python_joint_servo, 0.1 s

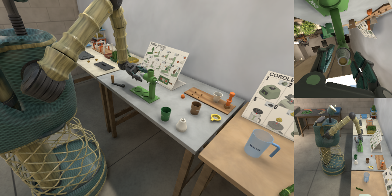R joints 132 -14 27 113 -73 -107 15, 619 -140 150, 13 -99 0, 86 11 50, 58. Torso joints 505. Base. Camera 116 -908 586, 48 67 -56, 83 -56 3
arm.servo_j([2.308, -0.247, 0.478, 1.964, -1.271, -1.862, 0.268])
arm.gripper.move(0.058)
torso.move(0.505)
base.move(0.000, 0.000, 0.000)

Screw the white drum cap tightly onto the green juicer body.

arm.servo_j([2.321, -0.253, 0.521, 1.956, -1.241, -1.877, 0.265])
torso.move(0.506)
